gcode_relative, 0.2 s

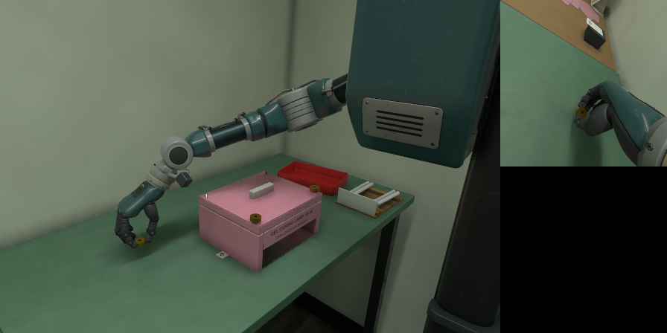R 538 209 854, -1 0 -100, 34 94 -1, 18, tips 16 30 124, 21 63 125, 4 63 125, -12 58 121, -27 59 109. Camera -114 592 1322, 60 -71 -36, -76 -65 3

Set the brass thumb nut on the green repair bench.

G91 G1 X3.6 Y11.4 Z-20.8 A-0.1 B-0.1 C1.5 S3.3
